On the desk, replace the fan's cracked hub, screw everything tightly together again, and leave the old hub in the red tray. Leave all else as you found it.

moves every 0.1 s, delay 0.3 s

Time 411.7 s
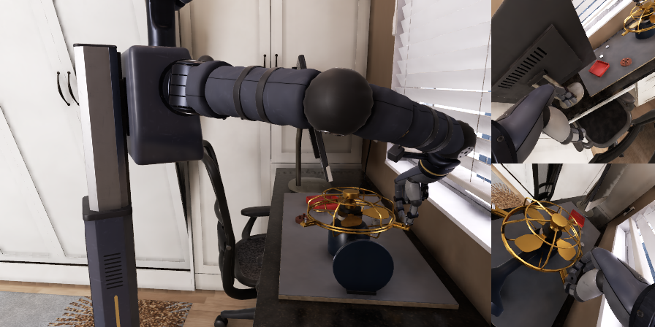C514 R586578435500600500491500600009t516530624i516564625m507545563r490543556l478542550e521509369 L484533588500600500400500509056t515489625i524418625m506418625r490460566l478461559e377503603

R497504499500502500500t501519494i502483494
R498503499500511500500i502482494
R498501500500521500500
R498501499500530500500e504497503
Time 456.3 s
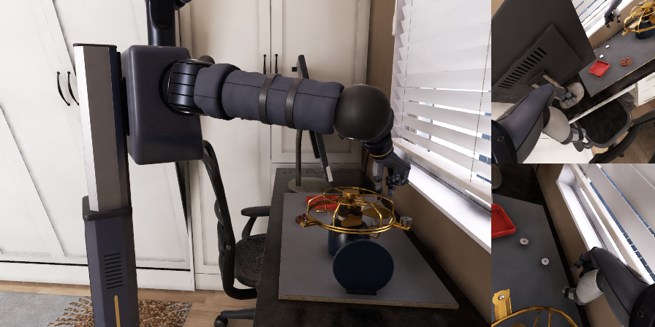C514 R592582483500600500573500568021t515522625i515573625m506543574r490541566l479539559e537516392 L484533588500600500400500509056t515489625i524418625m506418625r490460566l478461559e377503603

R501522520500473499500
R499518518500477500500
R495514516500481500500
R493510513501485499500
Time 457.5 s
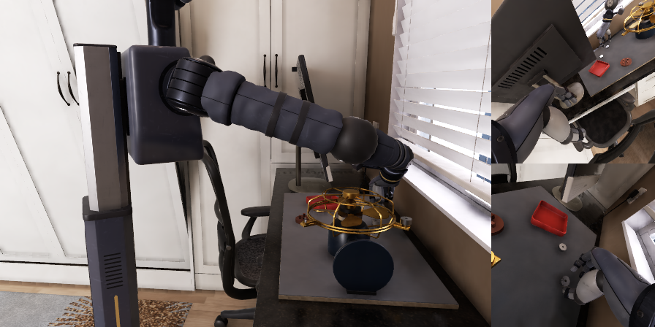C514 R594600500499600500509500600021t515522625i515573625m506543574r490541566l479539559e541529414 L484533588500600500400500509056t515489625i524418625m506418625r490460566l478461559e377503603

hold
R492496505
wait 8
R491501504
R490506505
R490510506501497499500
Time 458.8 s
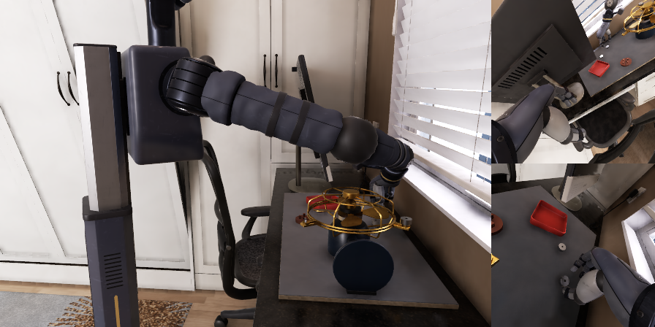C514 R595600500499600500509500600021t515522625i515573625m506543574r490541566l479539559e541529414 L484533588500600500400500509056t515489625i524418625m506418625r490460566l478461559e377503603

R491511506
R490509505
R490505506
hold
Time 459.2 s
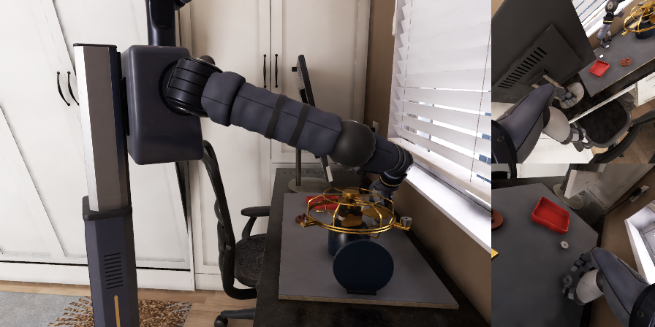C514 R595604500499600500508500600021t515522625i515573625m506543574r490541566l479539559e541531415 L484533588500600500400500509056t515489625i524418625m506418625r490460566l478461559e377503603

hold
hold
Rt500509500i500491500
Rt500512500i500488500
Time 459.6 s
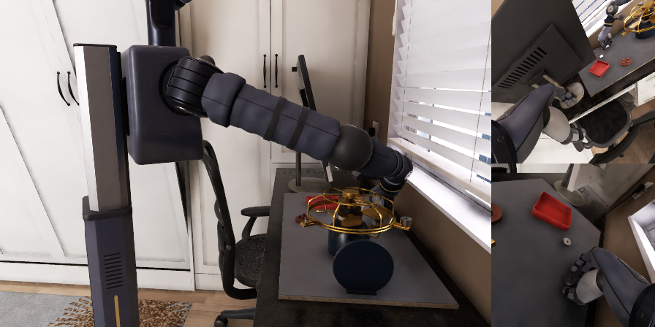C514 R595608500499600500509500600021t515522625i515573625m506543574r490541566l479539559e540534417 L484533588500600500400500509056t515489625i524418625m506418625r490460566l478461559e377503603

Rt500504499i500497499
Rt501508498i501494498m500500499r500500498l500500499
Rt501511497i502490497m500500497r500500497l501500497
Rt501512497i502489497
Ri501489497m500500497r500500497l501501497
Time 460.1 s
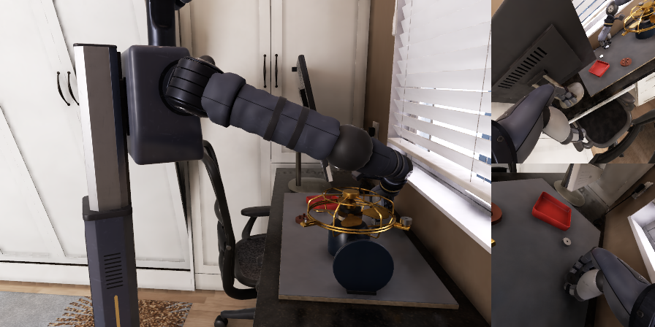C514 R595608500499600500509500600010t515529625i515565626m506543574r490541566l479539559e540534417 L484533588500600500400500509056t515489625i524418625m506418625r490460566l478461559e377503603

Rm500500497r500500497
Rm500500497l500500498
Rm500500497r500500497l500500498
hold
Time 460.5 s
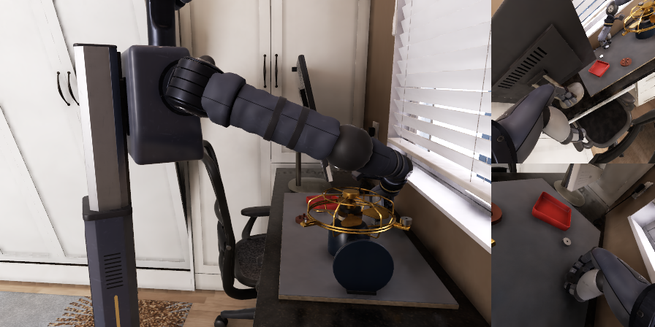C514 R595608500499600500509500600008t515531624i516564625m507543571r490541563l479539556e540534417 L484533588500600500400500509056t515489625i524418625m506418625r490460566l478461559e377503603

Rm500500497r500501497l500501498
R489494506
R489491506m500500497r500501498l500501498
R490486506e504498526
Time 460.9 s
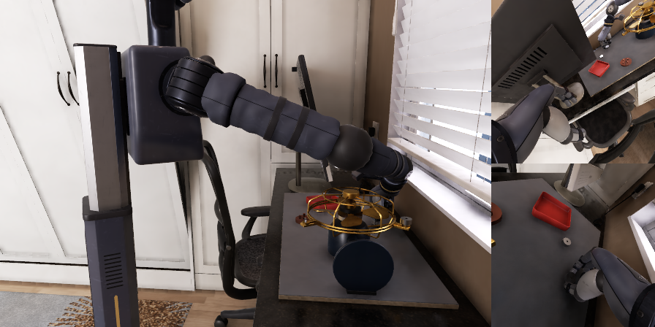C514 R595608500499600500509500600008t515531624i515564625m507543567r490541559l479540553e540534417 L484533588500600500400500509056t515489625i524418625m506418625r490460566l478461559e377503603

R490481506
R491480505t500510497m500501499r499501499l500501499
R490485504
R490489505500498500500
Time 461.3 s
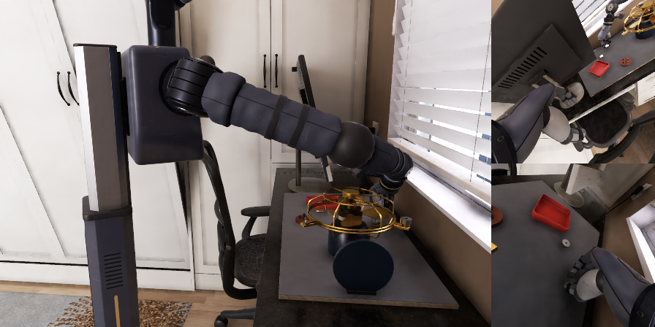C514 R595605500500600500509500600008t515531624i515564625m507543564r490542557l478541551e541532416 L484533588500600500400500509056t515489625i524418625m506418625r490460566l478461559e377503603

hold
hold
hold
hold
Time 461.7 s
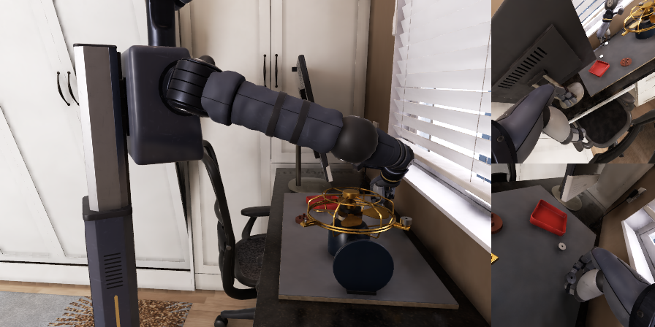C514 R595600500499600500509500600008t515531624i515564625m507544563r490542556l478542551e541529414 L484533588500600500400500509056t515489625i524418625m506418625r490460566l478461559e377503603

R489493503500496499500
R487488500500493499500
R484482495501489500500
R479478492501484500500
R475472488500479500500
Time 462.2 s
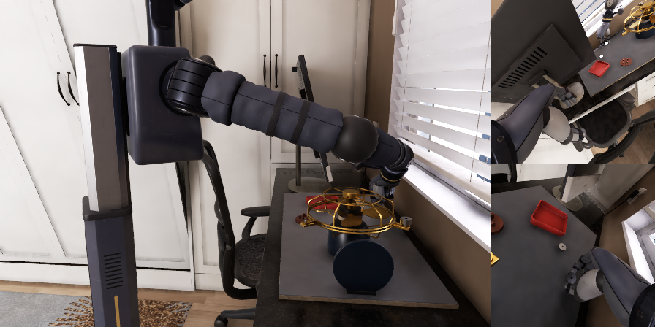C514 R595600500500600500507500600008t515531624i515564625m507544563r490542556l478542551e542529414 L484533588500600500400500509056t515489625i524418625m506418625r490460566l478461559e377503603

R471468485500475500500
R470466483501473500500e505490510
R470466483500473500500
R471465482500473500500
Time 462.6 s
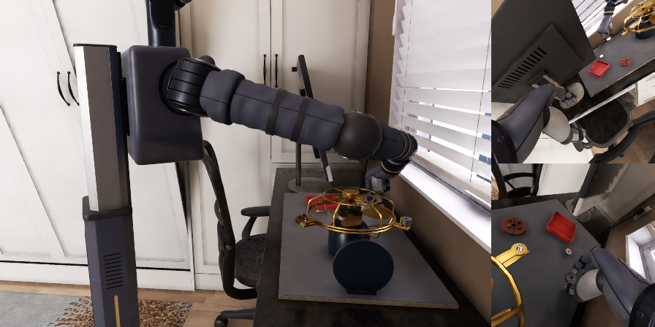C514 R590591495500600500487500599008t515531624i515564625m507544563r490542556l478542551e541526409 L484533588500600500400500509056t515489625i524418625m506418625r490460566l478461559e377503603

R470466482500473500500
R471467481500473501500
R472467481500473501500
R472467481500473500500
